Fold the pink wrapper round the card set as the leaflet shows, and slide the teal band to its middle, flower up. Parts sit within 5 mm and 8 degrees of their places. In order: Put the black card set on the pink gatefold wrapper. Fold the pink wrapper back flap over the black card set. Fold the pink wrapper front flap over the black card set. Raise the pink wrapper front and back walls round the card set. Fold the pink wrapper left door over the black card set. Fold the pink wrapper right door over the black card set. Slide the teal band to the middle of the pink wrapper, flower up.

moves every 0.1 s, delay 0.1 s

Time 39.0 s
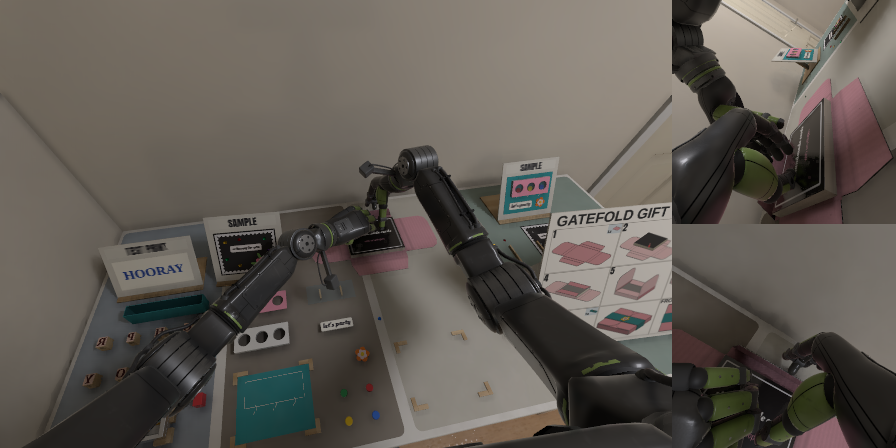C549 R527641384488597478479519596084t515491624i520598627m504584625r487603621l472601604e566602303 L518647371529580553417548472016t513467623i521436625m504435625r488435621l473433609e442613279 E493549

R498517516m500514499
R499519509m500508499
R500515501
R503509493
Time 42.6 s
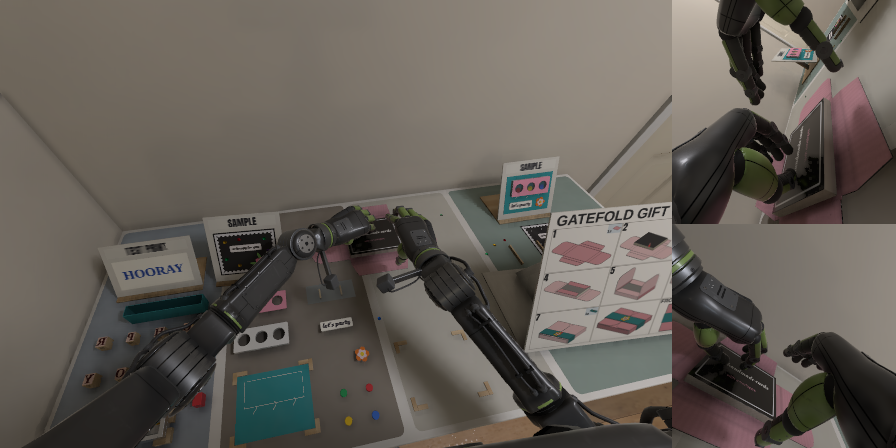C549 R537636355490582556485443581096t515492624i521603625m504603626r487603621l472602604e588623246 L518647371529580553417548472016t513467622i521436625m504435625r488435621l473433609e442613280 E493549

R501506501
Lt514531503
hold
R500499502t500502501i500501500
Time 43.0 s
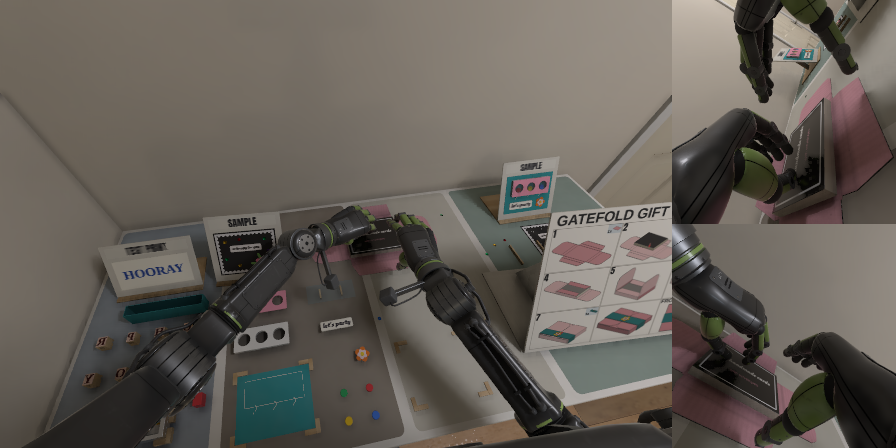C549 R537638354489581558486441580096t515492624i521603625m504603626r487603621l472602604e587623244 L518647371529580553417548472016t513467622i521436625m504435625r488435621l473433609e442613279 E493549

R500491502t500501500i500499500m500499500
R500485504t500508500i500494500m500493500r500493500l500498501
R499488510497500499500t500511500i500490500m500489500r500488500l500495503
R497494517493500499500m500489500r500488500
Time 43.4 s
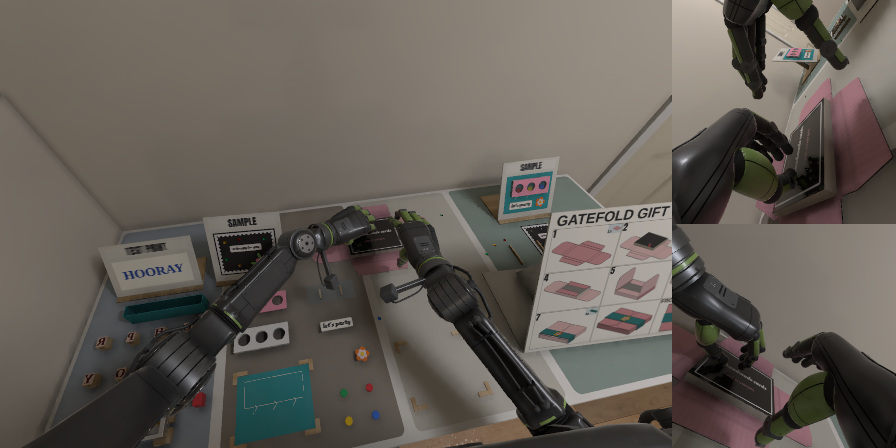C549 R537634354489581558486441580092t515493624i521600626m504601626r487601622l472601604e588623246 L518647371529580553417548472016t513467622i521436625m504435625r488435621l473433609e442613279 E493549

R497500523491500498500i500491499m500488500r500488500l501494503
R497503524491500498500t500503498i500489500m500488500r500488500l501489503 Lt515531503
R497505525491500498500t500509500i500489500m500488500r500488500l500489502
R496505525490500499500t500511500i500488500m500488500r500488500l500488501
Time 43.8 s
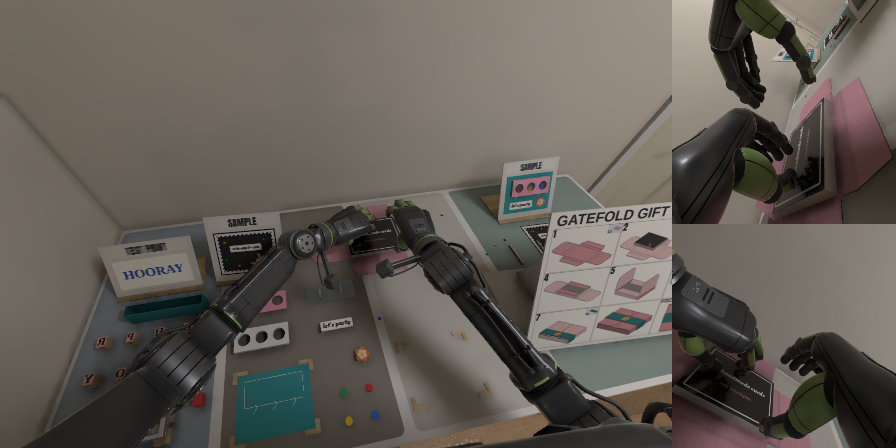C549 R536634363492588547484452586064t515505624i521585626m504584626r487583622l473589609e589620262 L518647371529580553417548472016t513467622i521436625m504435625r488435621l473433609e442613279 E493549

R496505525490500499500t500511500i500488500m500488500r500489500l500488500
R496505524491500498500t500510500i500489500m500494500r500495500l500488500
R496505525491500498500t500510500i500495500m500495500r500496500l500495500
R497505525491501498500t500501500r500498500l500496500
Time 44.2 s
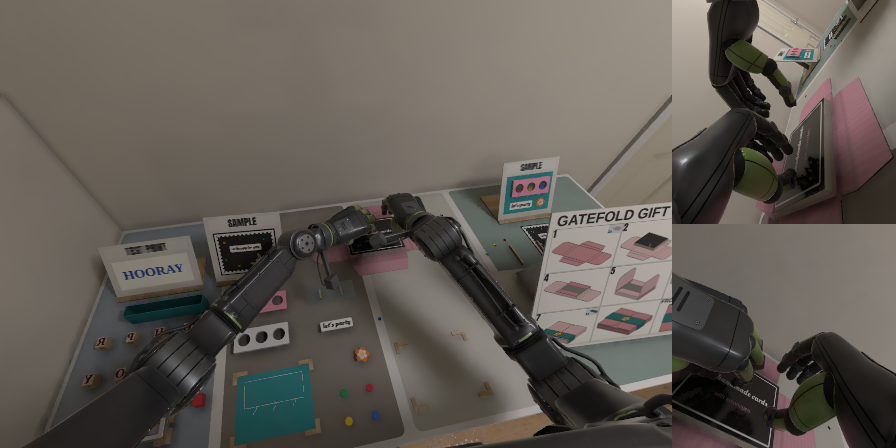C549 R534636371494593536483463592041t515516625i521572626m504572626r487572622l473576609e586618272 L518647371529580553417548472016t513467622i521436625m504435625r488435621l473433609e442613279 E493549

R497505525491501499500t500505499i500496499m500496499
R496506524491500499500t500501500i500498500m500499500
R496505525490500498500t500507499i500496499m500499499
R496505525490500498500t500499500i500501500m500501500
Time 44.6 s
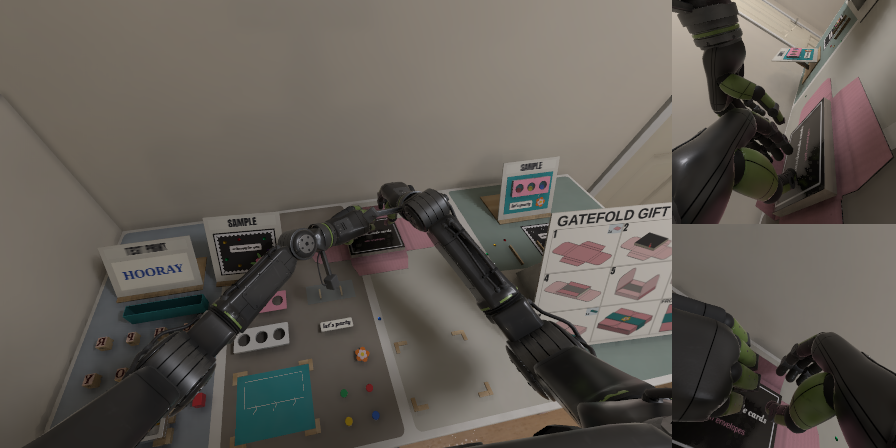C549 R533638380496597523483477596031t515522624i521568625m504569625r487570622l473572609e580613284 L518647371529580553417548472016t513467622i521436625m504435625r488435621l473433609e442613279 E493549

R496505525491500499500t500501500
R497506524491500499500
R497506523492500498500
R497508521493500498500
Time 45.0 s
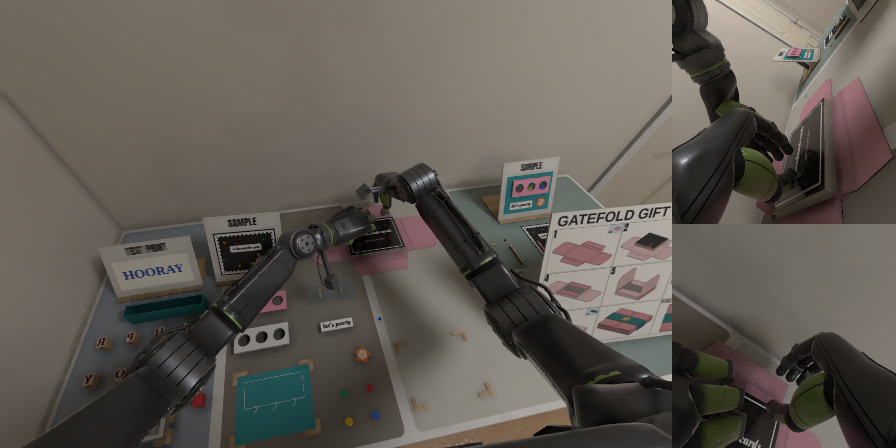C549 R531640390499600509482491598031t515523624i521569625m504570625r487570622l473572609e573606296 L518647370529580553417548472016t513467622i521436625m504435625r488435621l473433609e442613279 E493549

R498511516494500499500
R499513511496500500500
R500515506
R501515503
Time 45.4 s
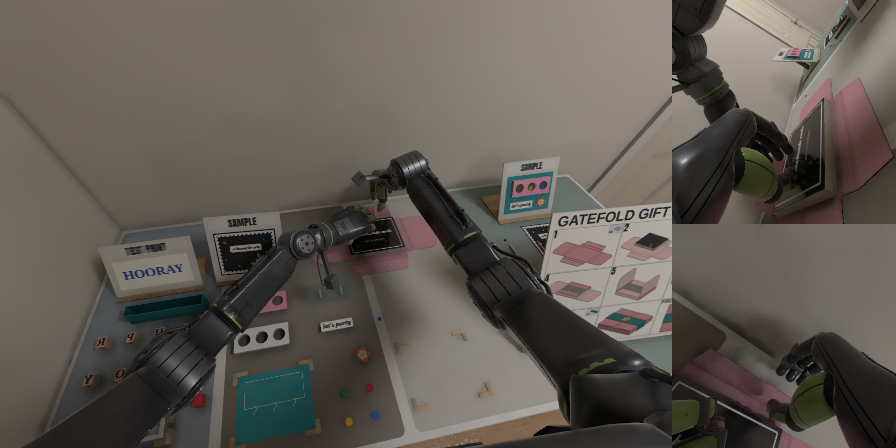C549 R530644396501600500482501598030t515524624i521569625m504570625r487570622l473572609e566601303 L518647370529580553417549472016t513467622i521436625m504435625r488435621l473433609e442613279 E493549

R501513501
R500508501
hold
R500502502
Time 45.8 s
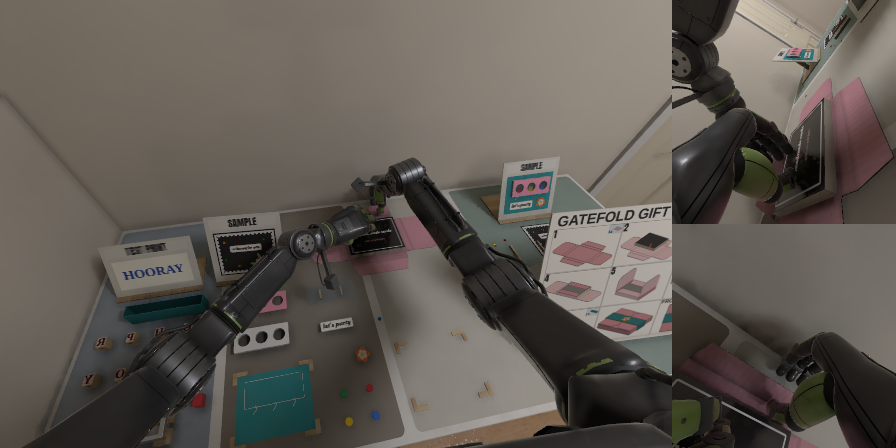C549 R530649396501600500482500598030t515524624i521569625m504570625r487570622l473572609e565601303 L518647370529580553417549472016t513467622i521436625m504435625r488435621l473433609e442613279 E493549

hold
hold
Rt500505500i500496500m500495500r500495500l500495500 Lt514530503
hold
